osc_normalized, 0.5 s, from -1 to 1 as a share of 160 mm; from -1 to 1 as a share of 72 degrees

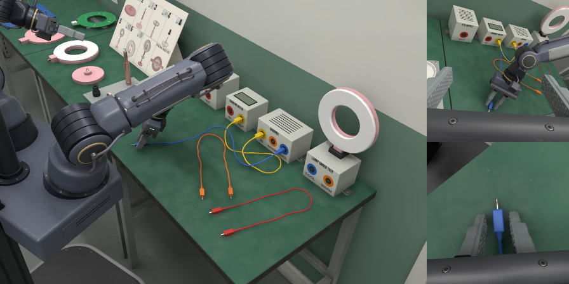R 384 -51 18, -28 34 -90, 77 64 0, 28. L 372 143 345, 58 -70 -41, -57 -72 40, 110. Base. Camera -419 -875 934, 65 43 -63, 57 -82 2

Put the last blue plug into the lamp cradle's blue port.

[0.009, -0.014, 0.051, 0.000, 0.001, -0.007, 1.00, 0.000, 0.000, 0.000, 0.000, 0.000, 0.000, -1.00, 0.000, 0.000, 0.000]
